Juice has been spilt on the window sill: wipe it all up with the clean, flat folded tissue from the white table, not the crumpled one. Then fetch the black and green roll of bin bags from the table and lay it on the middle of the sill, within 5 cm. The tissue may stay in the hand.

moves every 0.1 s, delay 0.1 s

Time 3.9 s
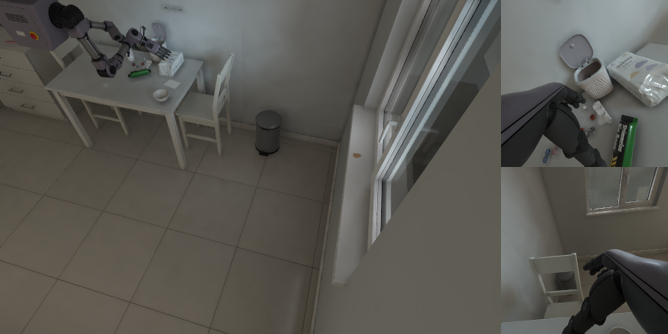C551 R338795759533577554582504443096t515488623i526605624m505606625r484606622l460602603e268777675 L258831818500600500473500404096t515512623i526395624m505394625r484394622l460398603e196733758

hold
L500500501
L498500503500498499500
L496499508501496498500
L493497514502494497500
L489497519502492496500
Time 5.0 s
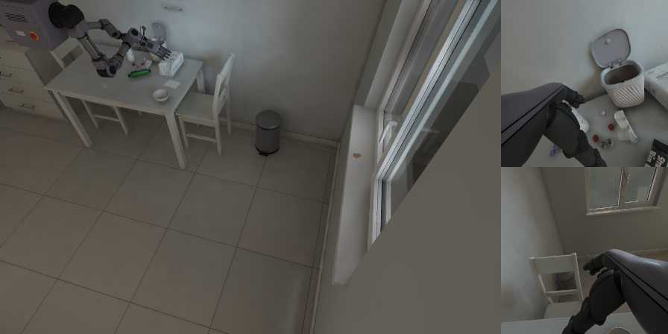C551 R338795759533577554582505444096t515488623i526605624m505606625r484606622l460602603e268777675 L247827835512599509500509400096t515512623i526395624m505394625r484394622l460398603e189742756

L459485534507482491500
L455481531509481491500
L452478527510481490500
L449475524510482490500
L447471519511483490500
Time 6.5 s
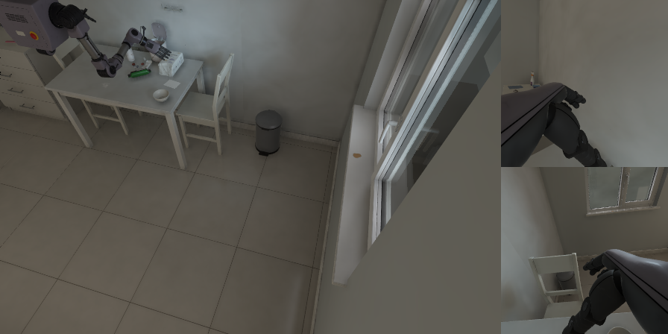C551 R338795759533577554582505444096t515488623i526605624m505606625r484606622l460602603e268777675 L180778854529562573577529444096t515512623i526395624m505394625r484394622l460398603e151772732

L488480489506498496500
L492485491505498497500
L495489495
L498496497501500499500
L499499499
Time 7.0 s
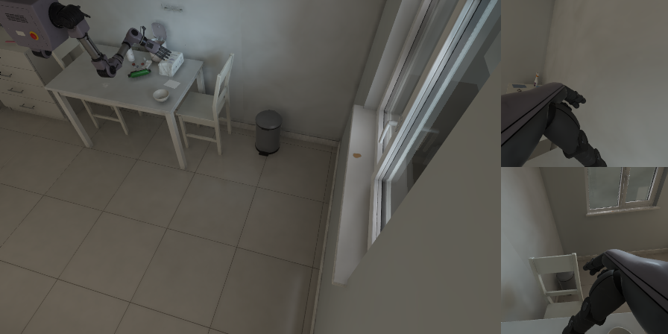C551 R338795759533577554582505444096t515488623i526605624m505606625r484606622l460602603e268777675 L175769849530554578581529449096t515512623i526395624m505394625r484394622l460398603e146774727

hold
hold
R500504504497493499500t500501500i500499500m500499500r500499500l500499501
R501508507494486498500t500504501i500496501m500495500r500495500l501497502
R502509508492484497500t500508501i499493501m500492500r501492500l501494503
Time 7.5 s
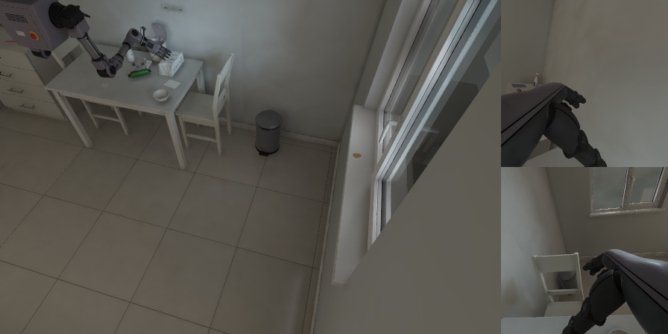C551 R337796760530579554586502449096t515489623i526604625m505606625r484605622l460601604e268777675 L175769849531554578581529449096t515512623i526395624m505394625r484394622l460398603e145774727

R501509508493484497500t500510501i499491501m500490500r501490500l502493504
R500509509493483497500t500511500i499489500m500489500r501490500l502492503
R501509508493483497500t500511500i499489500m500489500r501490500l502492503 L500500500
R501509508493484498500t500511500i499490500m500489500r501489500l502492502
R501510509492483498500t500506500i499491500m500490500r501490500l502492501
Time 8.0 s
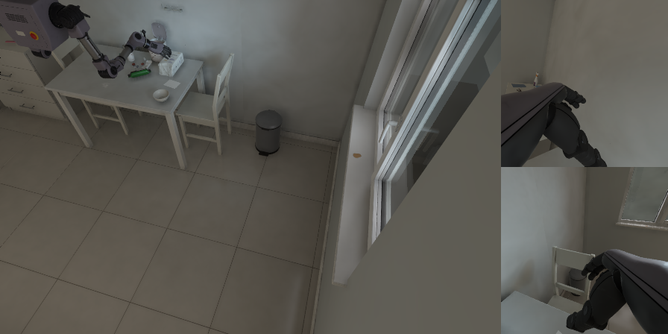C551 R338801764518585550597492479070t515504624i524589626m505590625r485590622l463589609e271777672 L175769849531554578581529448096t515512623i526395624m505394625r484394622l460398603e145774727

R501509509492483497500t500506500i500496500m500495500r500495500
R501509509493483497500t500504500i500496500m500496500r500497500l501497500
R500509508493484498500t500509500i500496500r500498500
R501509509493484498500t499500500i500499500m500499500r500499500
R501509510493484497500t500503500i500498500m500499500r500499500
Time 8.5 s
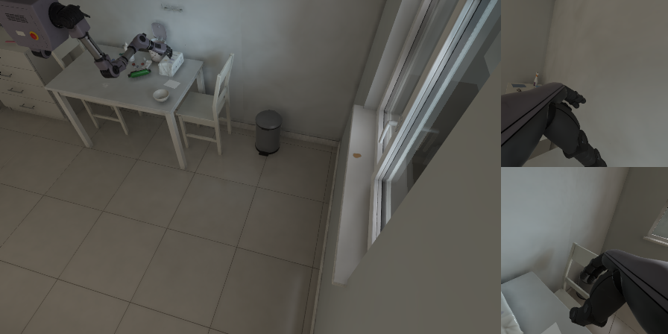C551 R338806768508590542599487508053t515513624i524581626m505581625r486582622l465582609e275776672 L175769849531554578581529448096t515512623i526395624m505394625r484394622l460398603e145774727

R501509509493483497500t500498500i500501500
R500509508493483498500
R500509508493484498500
R500510508493484497500
R500511508493484497500
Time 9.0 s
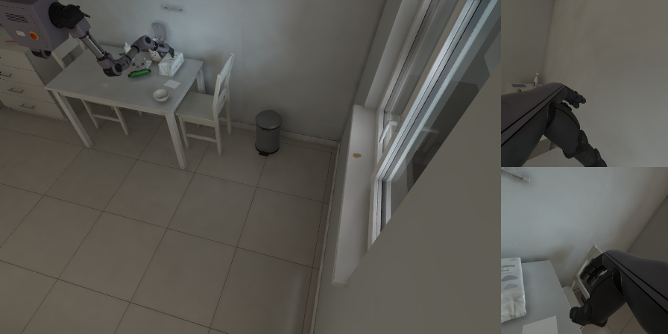C551 R338812773501595530589486543053t515513624i524581626m505580625r486581622l465582610e279775674 L175769849531554578581529449096t515512623i526395624m505394625r484394622l460398603e145774727

R501513508492484497500
R501513508493484498500
R500513507493484498500
R500514506493483497500
R500514507492483497500
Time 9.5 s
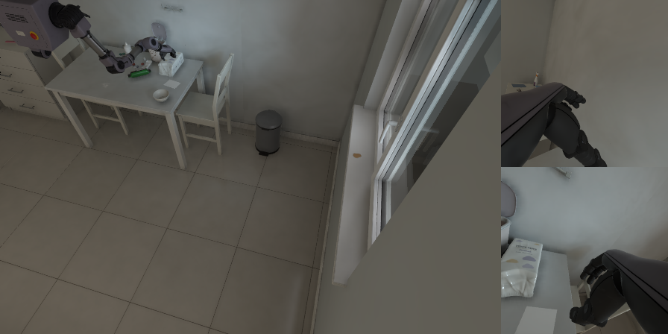C551 R338819777499598517573489567053t515513624i524581626m505580625r486581622l465582610e282773680 L175769849531554578581529449096t515512623i526395624m505394625r484394622l460398603e145774727

R500514506492483497500
R500515506493483497500
R500514505493485498500
R500509504495491499500
hold
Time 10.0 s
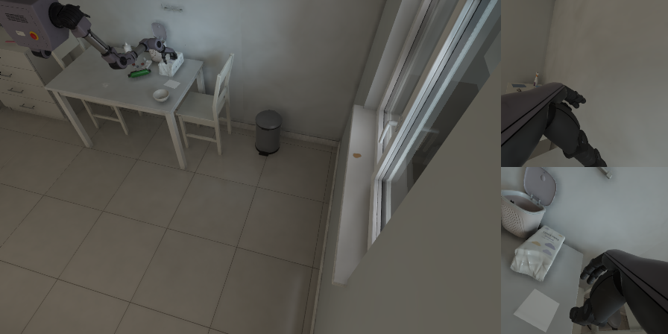C551 R338827780501600502547498588053t515513624i524581626m505580625r486581622l465582610e285771687 L175769849531554578581529449096t515512623i526395624m505394625r484394622l460398603e145774727

hold
hold
hold
R500503500e500504499 L500504500e501504500
R499510500e500510499 L500510500e501510500
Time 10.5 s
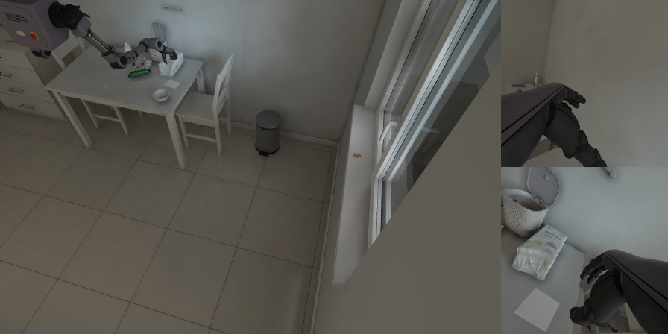C551 R338827780501600502546498589053t515513624i524581626m505580625r486581622l465582610e285770688 L175769849531554578581529449096t515512623i526395624m505394625r484394622l460398603e145774727

R499517499e500517499 L500516500e501517500
R500522500e500520499 L500521500e501520499
R501526500e500521501 L500527500e501522498
R500526500e499521501 L500527500e501522498
R499522500e500521500 L500522500e501521499
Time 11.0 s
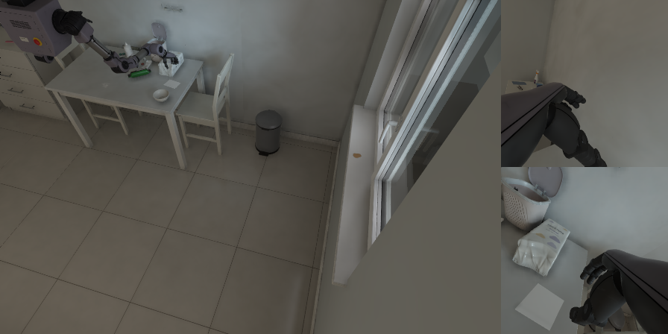C551 R338839780501600502546498589053t515513624i524581626m505580625r486581622l465582610e285779689 L175781849531554578581529448096t515512623i526395624m505394625r484394622l460398603e145783727

R500520500e500521499 L500520500e501521500
R500519500e500521499 L500519500e501521500
R500520500e500521499 L500519500e501521500
R500521500e500521500 L500521500e501521500
R500521500e500520500 L500521500e501520500
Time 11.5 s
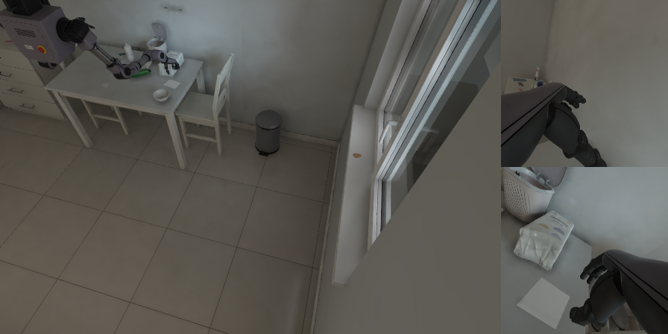C551 R338850780501600502546498589053t515513624i524581626m505580625r486581622l465582610e284791689 L175792849531554578581529449096t515512623i526395624m505394625r484394622l460398603e145795726

R500521500e500520500 L500521500e501521500
R500519501e500521500 L500519500e501520500
R500518501e501521499 L500518500e500521501
R500515500e501521498 L500515500e500521502
R500510499e501515497 L499510500e500515501
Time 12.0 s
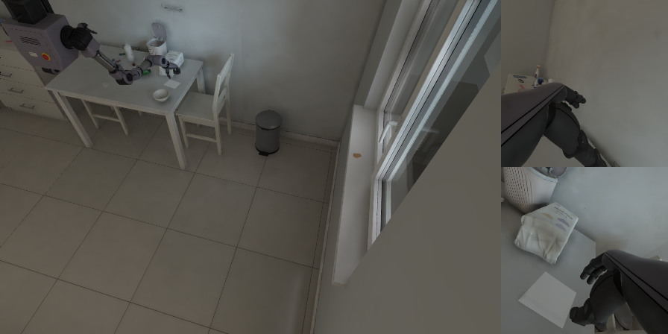C551 R338861780501600502546498589053t515513624i524581626m505580625r486581622l465582610e285802689 L175802849531554578581529449096t515512623i526395624m505394625r484394622l460398603e145806727

hold
hold
R493513507
R486526512
R484532511
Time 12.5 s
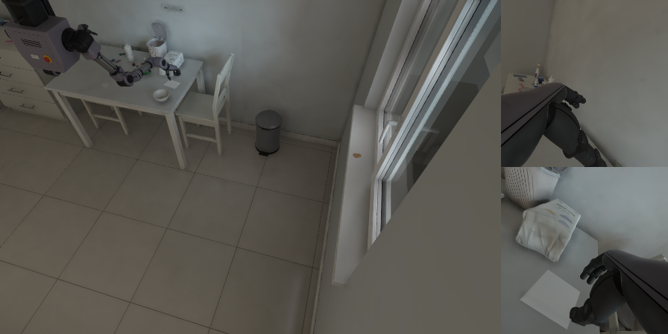C551 R336866781501600502546498589053t515513624i524581626m505580625r486581622l465582610e284806690 L175804849531554578581529449096t515512623i526395624m505394625r484394622l460398603e145809727

R489532508
R496527503
R499520501501500499500
R500515500
R500512500
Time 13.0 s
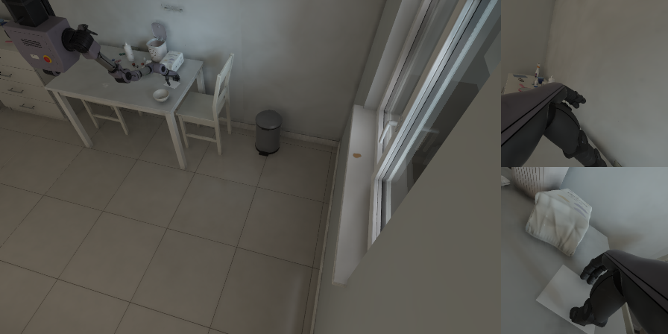C551 R332879784501600502546498589053t515513624i524581626m505580625r486581622l465582610e279805698 L175804849531554578581529449096t515512623i526395624m505394625r484394622l460398603e145809727

R500506500
hold
hold
R499506498t500503500i500498500m500498500r500498500l500499500 Lt500499501i500501501m500502500r500502500l500501501
R499507498t500506500i500495500m500495500r500495500l501496500 L500500500t500496501i500505501m500505500r500505500l501503502
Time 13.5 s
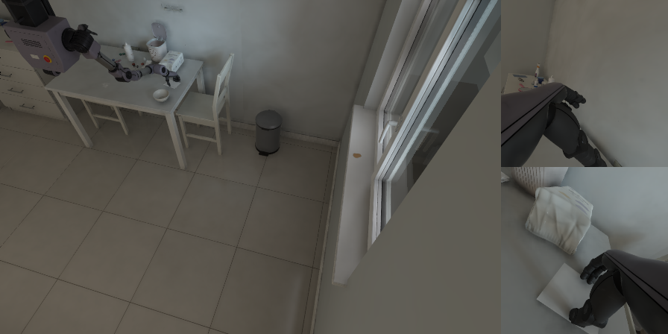C551 R332881785501600502546498589055t515511624i524581626m505580625r486581622l465582610e279804700 L175804849531554578581529448096t515512623i526395624m505394625r484394622l460398603e145809727

Rt500506500m500495500 Lm500505500
Ri499495500m500495500r500495500l501496500 Lt500495501i500503500m500505500r500505500
Ri499494500m500495500r500495500l501496500 Lt500495500i500499499m500505500r500505500l501504502
Ri499494500m500495500r500495500l501496500 Lt500496500
Rt500501500i499494500m500495500r500495500l501496500
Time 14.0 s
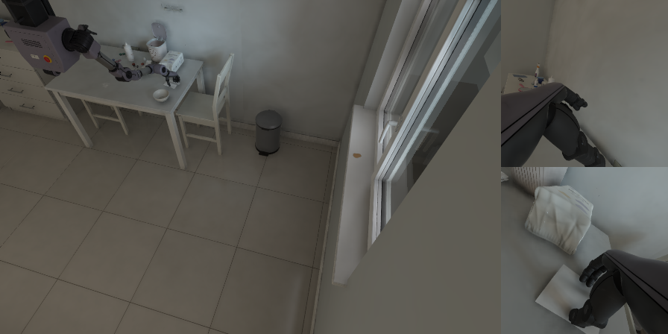C551 R333881785501600502546498589048t515510624i523573626m505573625r487573622l466575610e279804700 L175804849531554578581529449087t515505624i525405627m505402625r485402622l461403606e145809727

Ri499493500m500495500r500495500l501496500 Li500496498
Ri499493499m500495500r500495500l501496500 Li500496498
Ri499493499m500495500r500495500l501495500 Lt500495501i501494498m500501500
Ri499494500m500495500r500495500l501495500 Lt499500500i501492498m500500501
Rm500495500r500495500l501495500 Lt500501500i500496498m500499500
